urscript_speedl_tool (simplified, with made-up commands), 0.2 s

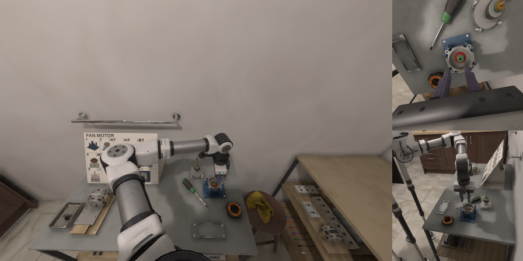R 107 572 398, 1 100 0, 3 0 100, 31. Base. Camera 708, 0 58 81, 100 0 0

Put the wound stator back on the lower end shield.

speedl(in_tool([-0.105, -0.136, 0.027, 0.03, 0.01, -0.03]), a=5)
rq_move(99)
set_base([0.000, 0.000, 0.00])
